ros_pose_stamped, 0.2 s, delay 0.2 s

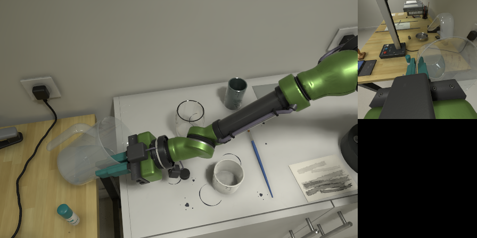R 526 485 130, 71 62 -33, 68 -72 12, 9. Camera 257 610 667, 32 -49 -81, -83 -56 2
pose: {position: {x: 0.5260, y: 0.4846, z: 0.1296}, orientation: {x: -0.744, y: -0.334, z: -0.554, w: 0.165}}
gripper: {position: 0.0090}

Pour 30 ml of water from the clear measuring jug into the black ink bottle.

pose: {position: {x: 0.5258, y: 0.4834, z: 0.1287}, orientation: {x: -0.732, y: -0.330, z: -0.572, w: 0.168}}
gripper: {position: 0.0000}
